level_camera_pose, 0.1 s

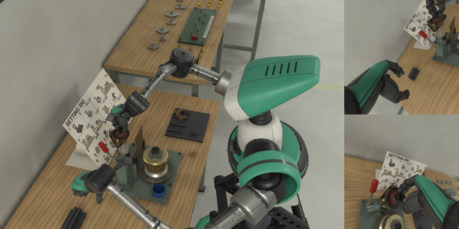R -188 1008 1027, -1 100 0, -64 -1 77, 22, tips 14 29 124, 24 66 125, 7 66 126, -10 43 56, -22 42 51. L -249 1010 718, 0 100 0, 71 0 -70, 45, tips 15 -17 124, 23 -77 125, 6 -77 125, -10 -40 66, -21 -39 60. Base. Camera 1321, 1 67 74, 100 -1 0
R453752507499600500436499577022t500500500i500500500m500500500r500500500l500500500 L438752430500600500571500430045t500500500i500500500m500500500r500500500l500500500 B500500500

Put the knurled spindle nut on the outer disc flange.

R453752507500600499411500546025t500498500i500501500m500502500l501499501
